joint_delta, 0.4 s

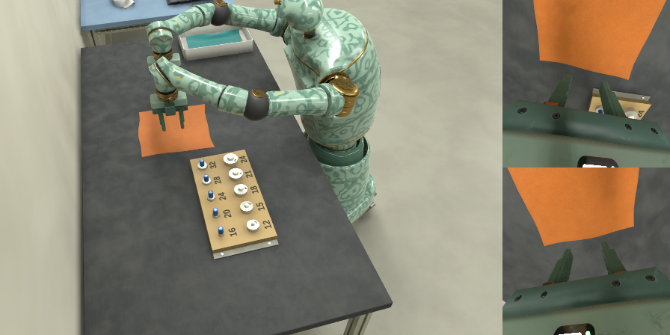R joints 129 7 -100 49 -110 117 -84, 680 -77 111, 0 1 -100, 100 -5 0, 50. L joints 124 15 -88 51 141 -127 -11, 694 146 111, 0 0 -100, -100 5 0, 50. Torso joints 117. Base. Camera 732 1299 1078, -18 -67 -72, -97 26 0

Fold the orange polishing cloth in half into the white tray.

R468519507541494461542500 L467517504541458540497500 B500500500
